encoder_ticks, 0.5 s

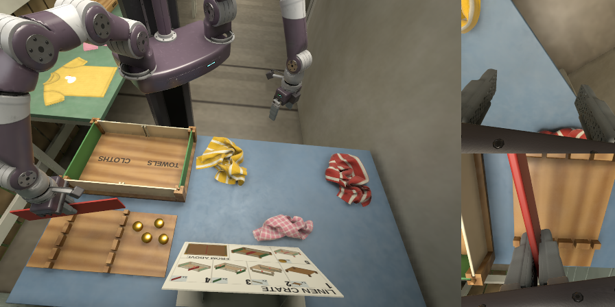R joints 59 51 17 74 0 37 62, 304 -600 976, 0 0 -100, 85 -52 0, 10. L joints 1 28 29 93 0 30 -1, 454 196 1022, 0 0 -100, 0 100 0, 94. Torso joints 844. Base. Camera 767 -408 1644, -38 40 -83, 66 75 6
2723,2627,2245,2893,2046,2472,2758,10,2061,2368,2382,3101,2047,2390,2036,94,844,0,0,2048

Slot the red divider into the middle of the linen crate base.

2721,2487,2333,3077,2045,2345,2554,0,2061,2368,2383,3101,2047,2389,2036,94,844,0,0,2048
